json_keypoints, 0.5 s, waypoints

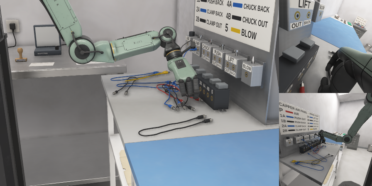R 647 -123 36, 23 0 -97, 2 -100 0, 11, tips 22 35 129, 23 77 130, 8 53 90, -13 48 79. Base. Camera 219 -1326 477, 17 93 -32, 98 -18 -1
{"arm": {"points": [618.8, -123.6, 152.5, 646.5, -107.9, 35.7, 647.0, -138.5, 35.8], "thumb": [22.4, 35.3, 128.7], "index": [23.4, 77.5, 130.1], "middle": [8.3, 52.5, 89.9], "ring": [-13.3, 48.4, 79.5]}, "base": [0.0, 0.0, 0.000]}

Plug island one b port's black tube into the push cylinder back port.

{"arm": {"points": [594.9, -123.7, 161.1, 636.3, -112.2, 48.0, 624.6, -141.0, 45.1], "thumb": [22.5, 35.5, 128.8], "index": [23.7, 77.7, 129.9], "middle": [8.3, 52.6, 90.0], "ring": [-13.3, 48.7, 79.1]}}
